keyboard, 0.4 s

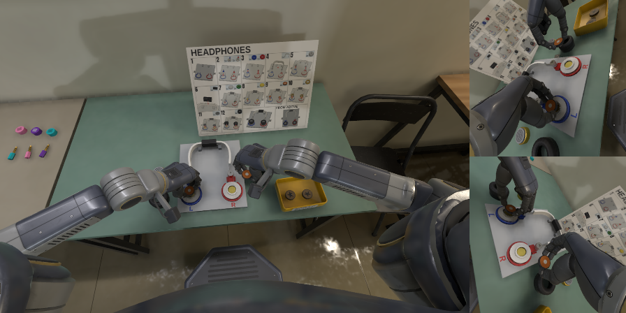R 38 576 273, 0 100 0, -72 0 69, 24, tips 15 26 124, 24 66 125, 6 65 125, -10 43 56, -22 42 51. L -139 603 231, 0 100 0, -64 0 -77, 24, tips 14 -27 124, 24 -66 125, 6 -66 125, -10 -43 56, -22 -42 51. Base. Head -5 60. Camera 1456, 0 87 50, 100 0 0

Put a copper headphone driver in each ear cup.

R> a41 f24 s26 q3 x15 L> x15
